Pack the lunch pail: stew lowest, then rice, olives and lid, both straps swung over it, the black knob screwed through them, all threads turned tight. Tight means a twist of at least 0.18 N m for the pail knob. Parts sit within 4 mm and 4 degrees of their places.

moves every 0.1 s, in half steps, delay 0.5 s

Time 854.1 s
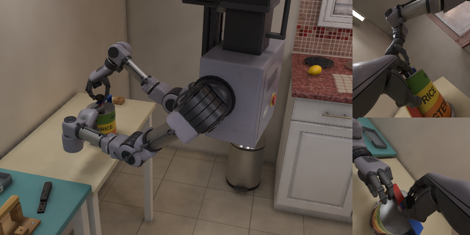C528 R416676632500600500401500485036t514520624i523570625m505571625r488543556l472540551e499663598 L418696613517558580487582444060t514491625i524416626m505415625r489460566l473463560e467668516

R504498498498438501500t500511500i499490500m500489500r500500501
R504500498498478501500t500506499i500497499m500498499
Rt502521494i499490497m500493496r500500498l500500498
Rt504534487i499484494m500487493r500500497 Li500502501m500522496
Rt504539483i498479493m500482492r500500497l500500497
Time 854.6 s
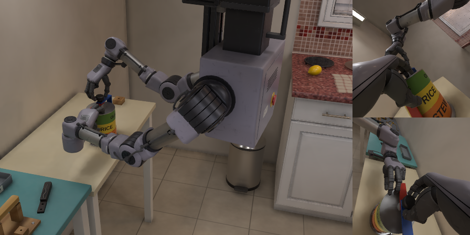C528 R416676632500600501433501426034t515522624i523571625m505571625r489540566l473538559e493646610 L418696613517558580487582444060t514491625i524417625m505415625r489460566l473463560e468668516

R503502496500504500500t505540482i498476492m500480491r500500497
R503500496502520499500r500500497l500500498 Li500502500
R502502495501540497500r500500497l500500498
R502502495500560500500t505533487i498480494m500483493r500500497l500500498
R501502497500574500500t508532487r500501497l500501498 Li500502500
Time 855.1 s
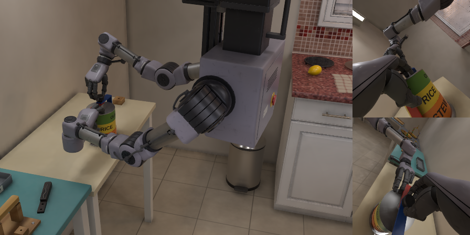C528 R416676633499600500448499415027t515526624i522569625m505568625r489540564l473538558e491643611 L418696613517558580487582444060t514491625i524416625m505415625r489460566l473463560e468668516

R499502498498574501500t510537484i498480493m500482492r500501497l500501498
R499502498500568500500t511541482i498478493m500480492l500501498 Lm500523496
R501502497500558500500r500501498l500501498 Li500502500
R499500498500550500500t511541482
R499502498500542500500t513541481i498479492r500502499l500501499
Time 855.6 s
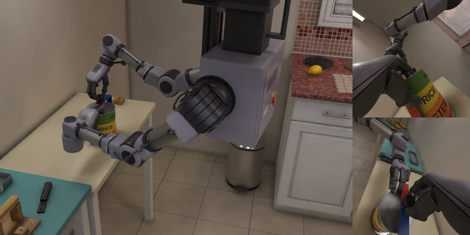C528 R417676632500600500423500436027t510525624i522568625m505568625r489540559l473538554e496655606 L418696613517558580487582444060t514491625i524416625m505415625r489460566l473463560e467668516

R499502498502536499500
R499502498502534499500
R500500500500532500500
R500500500500526500500t515542481
R500500500502522499500 Lm500524495
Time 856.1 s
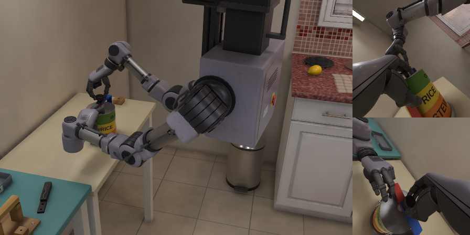C528 R416676632500600499401500485027t509525624i522567625m505567625r488542556l472540551e499664597 L418696613517558580487582444061t514491625i524416625m505415625r489460566l473463560e467668516

R501500497502522499500 Li500502500
R501500497500520500500
R499500498500512500500t516543481
hold
hold
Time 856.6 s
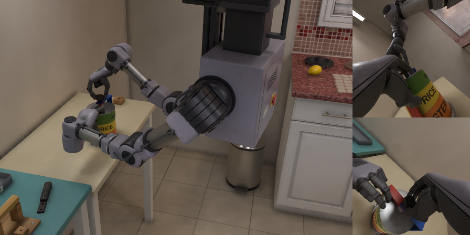C528 R416676632500600500401500511027t510524624i522566625m505566625r488543555l472540551e499666591 L418696613517558580487582444061t514491625i524416625m505415625r489460566l473463560e467668516

R501502497500476500500
R501502497500452500500t513533488i499485495m500486494 Lm500524495
R501502497500454500500t503512498i499494499m500495499
R502502495500470500500t495500500i500499500m500501500 Li500501501
R502502495500482500500t494499500i500499500m500502500 Lm500524496
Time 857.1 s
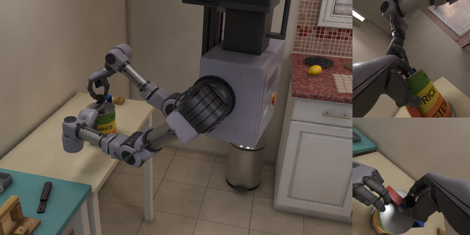C528 R416676632500600500402500521027t510524624i522566625m505566625r488543555l472540551e499666589 L418696613517558580487582444060t514491625i524416625m505415625r489460566l473463560e467668516

R502502495497490499500t495500499i500500499
R503502496497494499500t498500499m500501500 Li500501500
R502502499500494500500t499499499i500502500m500502500
R504502498500486500500t501495499i501506500m500507500r500499502l500499502
R504502498500474500500t503495500i501507500m500509500r500497506l500499504 Li500502499
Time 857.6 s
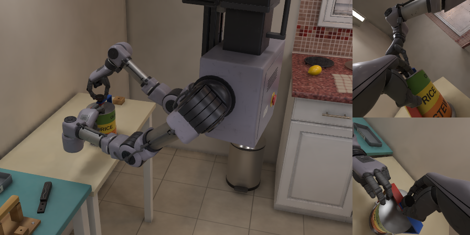C528 R416676632500600501400500490030t513522625i522569626m505567625r488543555l472540551e499664596 L418695613517558580487582444060t514491625i524416626m505415625r489460566l473463560e468668516

R502502499500454500500t504498500i500504500m500506500r500497506l500499504
R503502501500436500500t503503501i500498500m500497500r500498508l500498506
R503500501500430500500t502508500i499493500m500491500 Lm500525495
R504500500500432500500t501510500i499490500m500489500
R504500498500458500500i499489500m500489500l500500501
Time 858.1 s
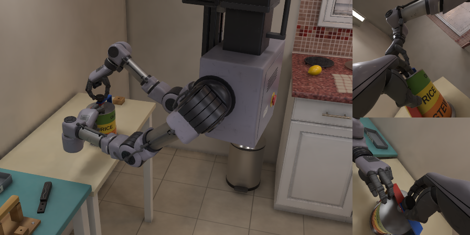C528 R416676632500600500402500481039t511519624i523573625m505573625r488543557l472539552e499663599 L418695613517558580487582444061t514491625i524415626m505415626r489460566l473463560e468668516

Rt500507499i500498500m500498499
Rt502522493i499491496m500492495r500501498l500501498
R504502500499500498500t504537486i499484494m500485492r500500497l500500497
Rt504539483i498481493m500482491r500500497 Li500501501
R501500497500502500500t504539483i498478492m500480491r500500497l500500498
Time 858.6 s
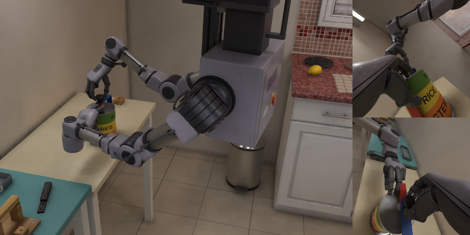C528 R416676632500600500427500431031t515522624i522569626m505568626r489540566l473537559e495652608 L418695613517558580487582444060t514491625i524416625m505415625r489460566l473463560e468668516

R501500497500514500500r500500497l500500498 Lm500524494
R500500496500526500500r500500497l500500498
R501500497500538500500t506539483i498478493r500501497l500500498
R499500498500544500500
R499500498501542502500t510539483m500479491r500501497l500501498
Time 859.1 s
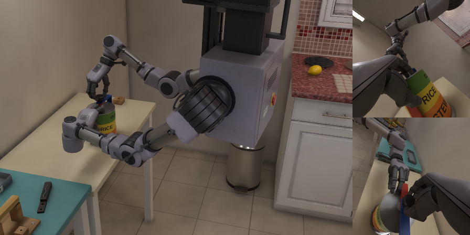C528 R416676632500600500429500430027t515526624i522569625m505568625r489540563l473537556e495651608 L418695613517558580487582444060t514491625i524416625m505415625r489460566l473463560e468668516

R498500501501538502500t513540482i498481493r500501498
R499500503500536500500 Li500502499
R499500503500534500500t517541482r500501499l500501499
R499500503501528502500
R499500503501524502500t519541482l500501499
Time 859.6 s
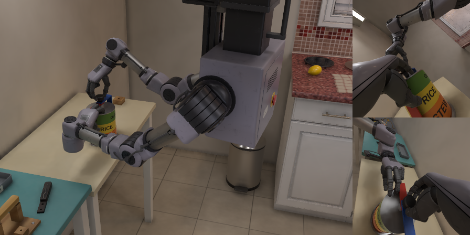C528 R417676632501600500412500452027t507525623i522566625m505568625r488541558l473538553e498659604 L418695613517558580487582444061t514491625i524416626m505415625r489460566l473463560e467668516

R499500503500524500500
R499500503500524500500t520542481l500501499
Lm500525495
hold
R501500502t520542481
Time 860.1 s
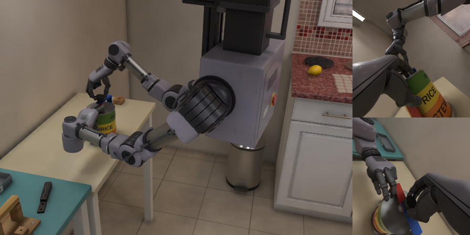C528 R416676631500600500403500475027t506525623i522565625m505567625r488543556l472539552e499663599 L418695613517558580487582444060t514491625i524416625m505415625r489460566l473463560e467668516

Li500501501
R500500500500502500500
R500500500500484500500
R500500500500466500500t514533488i499485495m500485494
R502500499500472500500t504512498i499495499m500495499
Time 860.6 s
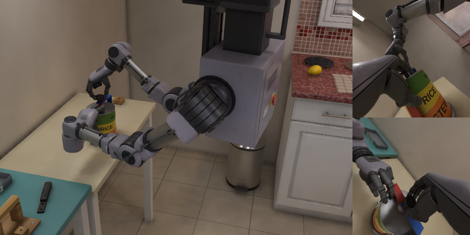C528 R416676632500600500401500485027t509524624i522566625m505567625r488543556l472540551e499664597 L418695613517558580487582444060t514491625i524416625m505416625r489460566l473463560e468668516

R501500497499486503500t496500500i500499500m500501500
Rt495499500i500499500m500501500 Lm500524495
R502502499500500500500i500500499m500502499
Rt499500499i500501500m500502500
R504500498t500499499i500503500m500503500 L505522497
